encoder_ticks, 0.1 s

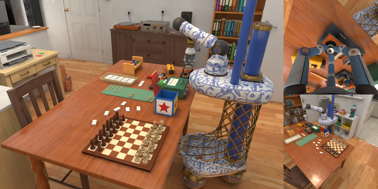R joints 13 66 -67 105 71 63 154, 296 -396 105, 0 -1 -100, -13 99 -1, 20, tips 0 -20 146, 12 10 145, -14 11 147. Torso joints 556. Base. Camera 59 1514 760, 30 -84 -46, -94 -34 0
2193,2800,1281,3246,2851,2762,3797,20,0,-20,146,12,10,145,-14,11,147,556,0,0,2048

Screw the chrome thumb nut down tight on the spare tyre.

2204,2780,1303,3244,2828,2741,3567,24,0,-23,146,15,10,144,-15,10,146,557,0,0,2048
